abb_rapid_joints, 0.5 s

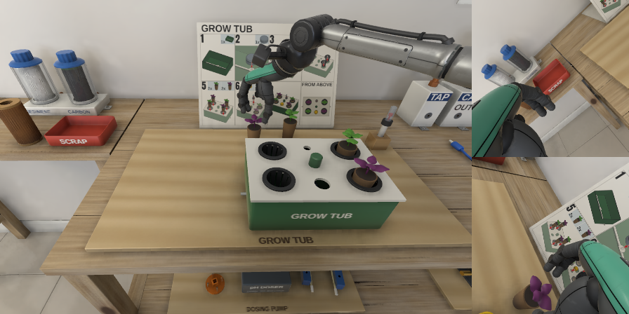R joints -67 147 80 71 98 -53 4, 678 -111 112, 0 1 -100, 83 55 1, 52, tips 15 13 124, 24 80 126, 7 81 125, -10 40 66, -21 39 60. L joints 93 89 -51 113 93 -84 15, 458 381 233, 0 1 -100, -99 17 0, 68, tips 15 -5 124, 24 -88 126, 6 -88 125, -10 -40 66, -22 -39 59. Torso joints 193. Base. Head -6 29. Camera 173 -9 390, 77 -9 -63, -10 -100 2
T_ROB_R: MoveAbsJ [-66.8,146.6,80.2,71.2,98.5,-53.0,4.4], vmax, fine, tool0;
T_ROB_R: g_MoveTo 52.2;
T_ROB_R: Set_thumb [14.6,13.3,124.4];
T_ROB_R: Set_index [24.2,80.5,125.5];
T_ROB_R: Set_middle [6.8,80.6,125.1];
T_ROB_R: Set_ring [-9.6,40.0,65.5];
T_ROB_R: Set_little [-21.1,39.0,59.8];
T_ROB_L: MoveAbsJ [93.5,89.5,-50.7,112.8,92.7,-83.8,14.6], vmax, fine, tool0;
T_ROB_L: g_MoveTo 67.9;
T_ROB_L: Set_thumb [15.0,-5.3,124.3];
T_ROB_L: Set_index [24.1,-88.3,125.7];
T_ROB_L: Set_middle [6.1,-88.1,125.2];
T_ROB_L: Set_ring [-10.2,-39.9,65.7];
T_ROB_L: Set_little [-21.7,-39.1,59.4];
Set_torso [193.1];
Set_base [0.0,0.0,0.0];
Set_head [-5.6,28.6];

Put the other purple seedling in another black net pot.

T_ROB_R: MoveAbsJ [-66.6,146.7,72.3,72.6,100.7,-45.6,5.0], vmax, fine, tool0;
T_ROB_R: g_MoveTo 39.5;
T_ROB_R: Set_thumb [14.7,20.1,124.4];
T_ROB_R: Set_index [23.5,72.9,125.5];
T_ROB_R: Set_middle [6.1,73.5,125.1];
T_ROB_R: Set_ring [-9.6,40.0,65.7];
T_ROB_R: Set_little [-20.8,39.1,59.8];
T_ROB_L: MoveAbsJ [93.2,89.6,-50.9,112.9,92.7,-83.4,14.6], vmax, fine, tool0;
T_ROB_L: g_MoveTo 67.8;
T_ROB_L: Set_thumb [15.0,-5.7,124.3];
T_ROB_L: Set_index [24.1,-88.4,125.7];
T_ROB_L: Set_middle [6.1,-87.5,125.2];
T_ROB_L: Set_ring [-10.2,-39.8,65.7];
T_ROB_L: Set_little [-21.4,-39.1,59.5];
Set_torso [194.6];
Set_base [0.0,0.2,0.0];
